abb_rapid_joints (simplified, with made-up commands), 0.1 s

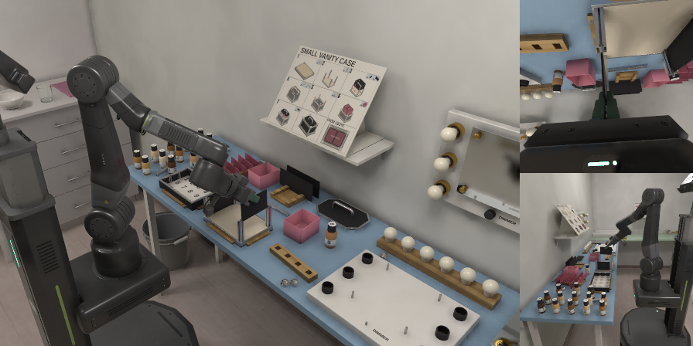R joints 52 11 103 56 46 -84, 398 -275 151, 76 -1 -65, 2 100 1, 2. Torso joints 245. Base. Camera -386 -1127 908, 60 63 -50, 73 -69 0
MoveAbsJ [51.8,10.5,103.1,56.1,45.6,-84.2], v10, fine, tool0;
g_MoveTo 1.9;
Set_torso [245.4];
Set_base [0.0,0.0,0.0];

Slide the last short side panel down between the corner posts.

MoveAbsJ [50.2,10.8,102.8,52.9,44.6,-81.0], v150, fine, tool0;
g_MoveTo 0.0;
